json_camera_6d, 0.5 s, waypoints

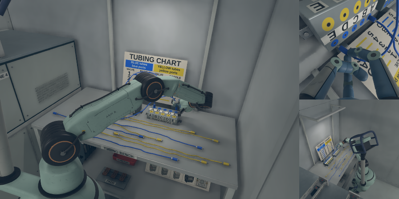R 167 38 1203, -43 14 89, -23 -97 4, 14, tips 0 27 100, 8 0 142, -9 1 144. Base. Camera 712, 4 -87 -49
{"arm": {"position": [0.167, 0.038, 1.203], "rotation": [-0.873, 0.184, -0.452, -0.227, -0.973, 0.041], "gripper": 0.014, "thumb": [0.000, 0.027, 0.100], "index": [0.008, 0.000, 0.142], "middle": [-0.009, 0.001, 0.144]}, "base": [0.000, 0.000, 0.000]}

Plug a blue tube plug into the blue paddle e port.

{"arm": {"position": [0.167, 0.049, 1.207], "rotation": [-0.873, 0.184, -0.452, -0.226, -0.973, 0.042], "gripper": 0.000, "thumb": [0.000, 0.027, 0.100], "index": [-0.006, -0.002, 0.134], "middle": [0.004, 0.000, 0.137]}, "base": [0.000, 0.000, 0.000]}
